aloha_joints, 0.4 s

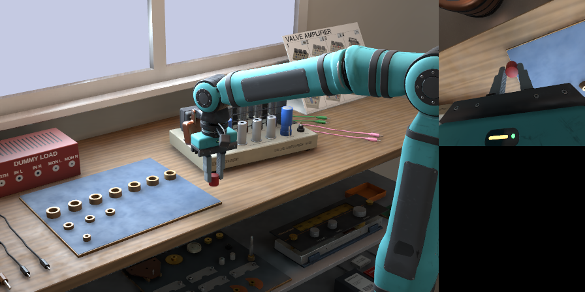R joints -4 -8 117 0 71 23, 555 37 75, 0 0 -100, 32 95 0, 25. Camera -352 1100 762, 59 -70 -40, -76 -64 1
[-0.075, -0.145, 2.045, 0.000, 1.236, 0.405, 0.23]

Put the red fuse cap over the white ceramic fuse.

[0.098, -0.145, 1.976, -0.003, 1.311, 0.567, 0.16]
